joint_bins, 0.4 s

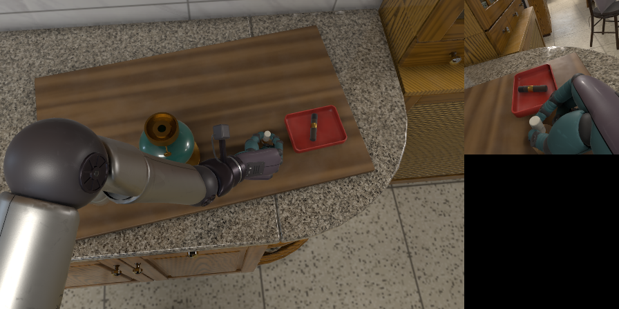R joints 26 77 -17 83 -141 37 -112, 558 -469 74, 74 -33 -58, -40 -92 0, 2, tips 15 34 124, 16 58 125, 6 44 71, -10 40 63, -21 39 57. Torso joints 900. Camera 201 -293 893, 37 -10 -92, -22 -98 2

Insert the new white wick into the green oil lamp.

126 104 126 145 127 122 123 0 127 123 130 127 133 130 128 128 125 128 128 125 128 129 126 128
